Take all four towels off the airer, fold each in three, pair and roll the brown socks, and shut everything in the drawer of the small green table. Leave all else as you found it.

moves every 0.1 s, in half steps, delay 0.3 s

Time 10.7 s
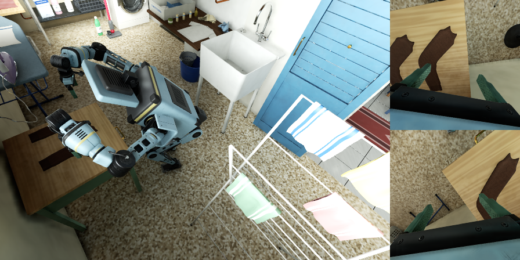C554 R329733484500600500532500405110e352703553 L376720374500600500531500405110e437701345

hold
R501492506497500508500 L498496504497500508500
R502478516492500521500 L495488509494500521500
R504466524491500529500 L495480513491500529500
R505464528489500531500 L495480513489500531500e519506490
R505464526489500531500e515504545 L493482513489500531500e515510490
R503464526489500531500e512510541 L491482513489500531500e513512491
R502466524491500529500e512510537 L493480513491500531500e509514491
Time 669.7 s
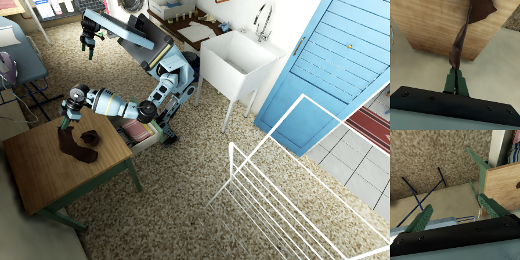C554 R330712553467591474563500423110e333692637 L354706393448575460561500421004e454694416

L482526522
L484526522500502500500
L484528520502502500500
L482528520e490504505
L482526522500502500500e488504505
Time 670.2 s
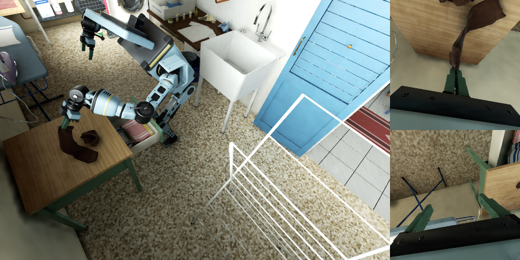C554 R330712553467591474563500423110e333692637 L349714399448576461560500420004e451697417

L484524522500502500500
L484526520
L482528520500502500500
L482528522
L484526520502502498500
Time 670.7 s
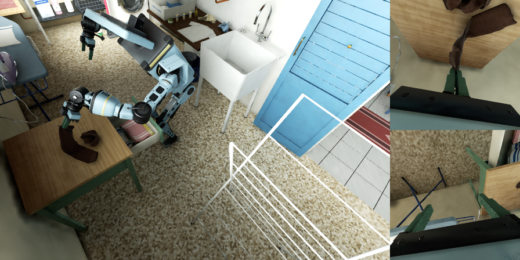C554 R330712553467591474563500423110e333692637 L344721404447576462558500419004e448700418

L484526520
L484526520500502500500
L489516513
hold
hold
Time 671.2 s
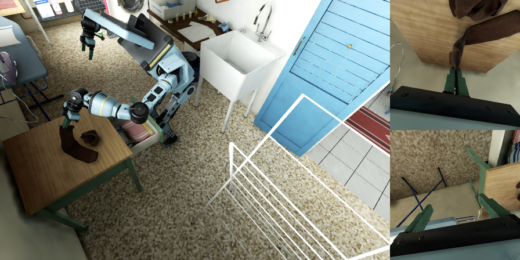C554 R330712553467591474563500423110e333692637 L340728410448577464557500418004e444703421

hold
hold
hold
hold
L500502502
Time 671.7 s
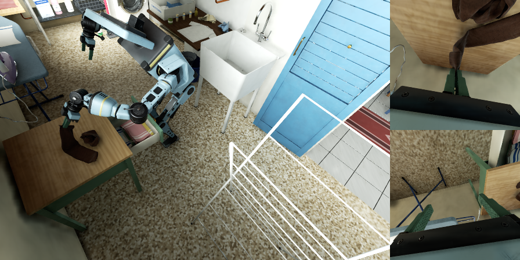C554 R330712553467591474563500423110e333692637 L339730412447577464557500418004e443704422

L495512509500502498500
L488522517497506494500
L484526522497508494500
L484526522497506494500
L484528522497506494500
L484528522497506494500
L484526522497506494500
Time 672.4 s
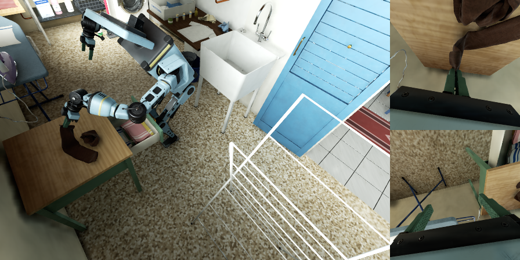C554 R330712553467591474563500423110e333692637 L336734415448578465554498416004e440706423

L486524522495508494500
L486526522495508494500
L484526520497506494500e483502514
L484526522497506494500e481500514
L484524520498506496500
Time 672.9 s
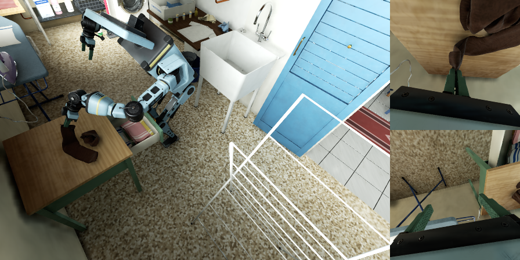C554 R330712553467591474563500423110e333692637 L332741420450579465548492413004e435708427

L484526522498508496500
L486526522497508494500
L486526522497506490500
L488524521495504488500
L488524521495504488500
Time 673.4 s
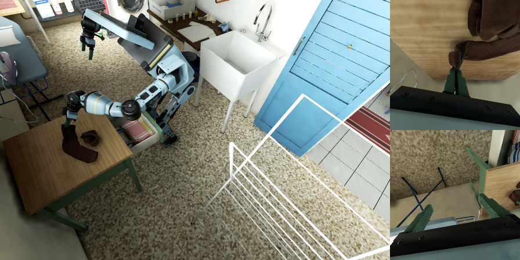C554 R330712553467591474563500423110e333692637 L328748426452581466542488410004e430709431

L488524521497504488500
L488524521497506488500
L488522521495506488500
L488524521495506488500
L488524521497504488500
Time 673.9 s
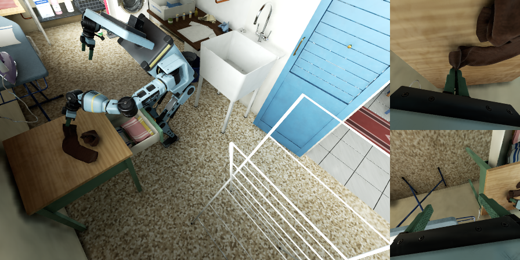C554 R330712553467591474563500423110e333692637 L325755432458584466537481409004e424710438

L490524521497504488500
L488522521495504488500
L488522521495504488500
L490522521497504488500
L493518515
